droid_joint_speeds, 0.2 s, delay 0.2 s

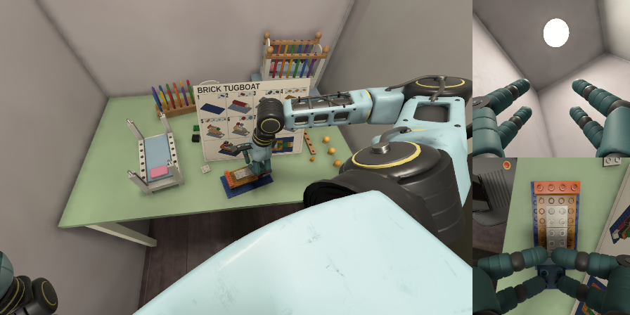R joints 40 81 -65 131 73 -70 62, 335 -264 120, 2 13 -99, 97 -22 -1, 2, tips 19 -11 106, 19 8 105, -19 14 109, -19 -14 109. L joints -28 5 7 137 -9 64 98, 294 214 490, 14 -27 95, -2 -96 -27, 46, tips 19 31 131, 19 -32 131, -19 -31 131, -19 31 131. Torso joints 732. Base. Head -34 57. Camera 109 -40 660, 44 -31 -84, -57 -82 0

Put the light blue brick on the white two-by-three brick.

[-0.02, -0.03, -0.01, -0.02, -0.03, 0.01, 0.00, 1.00, 0.000, 0.042, -0.039, 0.000, -0.056, -0.053, 0.000, -0.055, -0.057, 0.000, 0.053, -0.057, 0.00, 0.00, 0.00, 0.00, 0.00, 0.00, 0.00, 0.58, 0.000, 0.000, 0.000, 0.000, 0.000, 0.000, 0.000, 0.000, 0.000, 0.000, 0.000, 0.000, 0.000, 0.000, 0.000, 0.00, 0.00, 0.00]
